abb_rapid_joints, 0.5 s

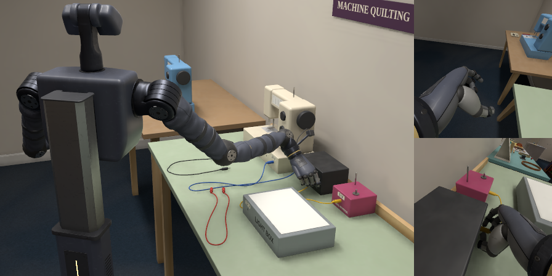R joints 32 27 27 49 -37 -86 121, 442 -706 30, 20 -34 -92, -86 -51 0, 6, tips 14 32 106, 18 61 108, 7 45 63, -11 43 56, -22 42 51. L joints 24 27 -38 125 -8 -101 110, 535 167 193, 53 -31 -79, -50 -87 0, 48, tips 15 -4 124, 15 -89 125, 6 -43 74, -10 -40 66, -21 -39 60. Torso joints 795. Base. Camera -1309 -734 894, 90 24 -36, 25 -97 -1
T_ROB_R: MoveAbsJ [32.4,27.4,27.1,49.3,-36.7,-86.3,120.8], vmax, fine, tool0;
T_ROB_R: g_MoveTo 6.5;
T_ROB_R: Set_thumb [14.2,31.6,105.9];
T_ROB_R: Set_index [18.3,60.9,108.2];
T_ROB_R: Set_middle [6.7,45.2,63.0];
T_ROB_R: Set_ring [-10.5,43.4,56.3];
T_ROB_R: Set_little [-22.5,41.9,51.2];
T_ROB_L: MoveAbsJ [24.4,26.8,-38.5,125.0,-8.0,-100.7,110.4], vmax, fine, tool0;
T_ROB_L: g_MoveTo 47.6;
T_ROB_L: Set_thumb [15.2,-3.6,124.3];
T_ROB_L: Set_index [14.9,-89.4,125.2];
T_ROB_L: Set_middle [6.5,-43.1,74.2];
T_ROB_L: Set_ring [-9.6,-40.1,65.8];
T_ROB_L: Set_little [-21.2,-38.9,59.7];
Set_torso [794.8];
Set_base [0.0,0.0,0.0];

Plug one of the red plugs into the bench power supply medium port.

T_ROB_R: MoveAbsJ [28.8,26.2,27.9,61.8,-35.6,-92.4,113.8], vmax, fine, tool0;
T_ROB_R: g_MoveTo 11.7;
T_ROB_R: Set_thumb [16.9,28.3,106.2];
T_ROB_R: Set_index [17.5,66.5,107.6];
T_ROB_R: Set_middle [5.7,43.7,73.2];
T_ROB_R: Set_ring [-9.4,40.1,64.7];
T_ROB_R: Set_little [-20.5,38.6,58.1];
T_ROB_L: MoveAbsJ [24.4,26.8,-38.5,125.1,-8.0,-100.8,110.4], vmax, fine, tool0;
T_ROB_L: g_MoveTo 47.8;
T_ROB_L: Set_thumb [14.6,-3.5,123.6];
T_ROB_L: Set_index [14.9,-89.5,125.2];
T_ROB_L: Set_middle [6.5,-43.4,73.4];
T_ROB_L: Set_ring [-9.6,-40.1,65.4];
T_ROB_L: Set_little [-21.0,-38.9,59.8];
